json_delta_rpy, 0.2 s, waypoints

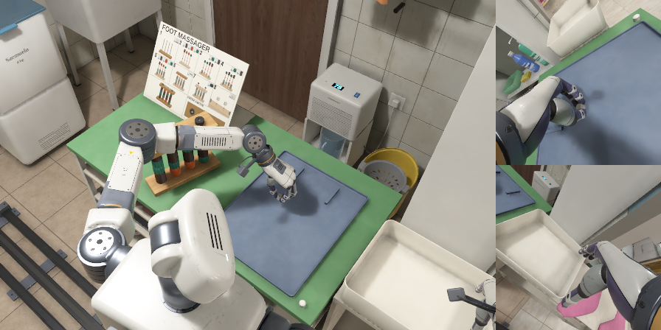R 355 -519 271, 0 0 -100, 100 0 0, 96, tips 15 -12 123, 21 106 124, 4 106 125, -13 107 122, -28 104 102. L 575 37 64, 0 1 -100, -5 100 1, 8, tips 16 -35 124, 23 -58 125, 6 -60 125, -10 -40 60, -21 -39 55. Base. Camera -203 -269 1186, 57 31 -76, 48 -88 0

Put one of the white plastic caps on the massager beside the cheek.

{"right": {"position": {"x": -0.2, "y": 0.9, "z": 1.2}, "rotation": {"roll": -0.1, "pitch": 0.0, "yaw": 0.0}}, "left": {"position": {"x": -6.1, "y": 49.0, "z": 35.0}, "rotation": {"roll": -0.1, "pitch": 0.2, "yaw": 0.0}, "grip": 0.00, "thumb": {"thumb_x": 1.4, "thumb_y": -14.3, "thumb_z": -4.5}, "index": {"index_x": -1.5, "index_y": 7.7, "index_z": -2.7}, "middle": {"middle_x": -0.3, "middle_y": 7.3, "middle_z": -3.3}, "ring": {"ring_x": 0.0, "ring_y": -1.0, "ring_z": -3.0}, "little": {"little_x": 0.0, "little_y": 0.0, "little_z": -2.0}}, "base": {"forward": 0.1, "left": 0.1, "turn_left": 0.0}}
